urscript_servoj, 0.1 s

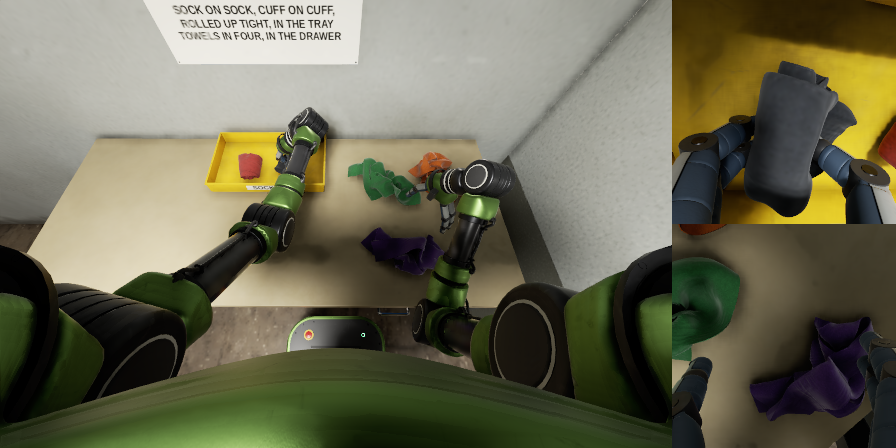R joints 16 4 129 32 -104 142, 466 -275 938, 0 0 -100, -79 -61 0, 126, tips 0 -75 145, 12 74 147, -12 74 146. L joints -14 40 57 -47 -98 -76, 719 164 856, 20 11 -97, -5 99 10, 20, tips 0 18 146, 12 -18 147, -12 -18 147. Torso joints 588. Base. Head 0 63. Camera 97 -1 1573, 45 0 -89, 0 -100 0
servoj([0.2861, 0.0693, 2.2459, 0.5631, -1.8121, 2.4818]) # right
rq_move(0) # right
set_thumb([0.000, -0.075, 0.145]) # right
set_index([0.012, 0.074, 0.147]) # right
set_middle([-0.012, 0.074, 0.146]) # right
servoj([-0.2477, 0.6976, 0.9871, -0.8273, -1.7055, -1.3191]) # left
rq_move(215) # left
set_thumb([0.000, 0.018, 0.146]) # left
set_index([0.012, -0.018, 0.147]) # left
set_middle([-0.012, -0.018, 0.147]) # left
set_torso([0.588])
set_base([0.000, 0.000, 0.0000])
set_head([0.0002, 1.0996])

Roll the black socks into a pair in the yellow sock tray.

set_thumb([0.000, -0.075, 0.146]) # right
servoj([-0.2233, 0.6803, 1.0327, -0.7332, -1.6894, -1.3454]) # left
rq_move(221) # left
set_thumb([0.000, 0.016, 0.145]) # left
set_index([0.012, -0.017, 0.147]) # left
set_middle([-0.012, -0.017, 0.146]) # left
set_base([0.000, 0.000, -0.0001])
set_head([0.0013, 1.0991])
